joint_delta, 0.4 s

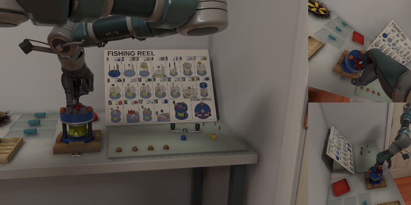R joints 83 72 -99 132 -138 67 -104, 456 -211 140, 0 0 -100, 100 -6 0, 49, tips 15 3 124, 15 90 125, 6 43 74, -10 40 66, -21 39 60. Torso joints 773. Base. Camera -369 -321 361, 96 -14 -26, -14 -99 1

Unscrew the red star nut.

R489481502542477543547501t500500500i500500500m500500500r500500500l500500500 B500500500
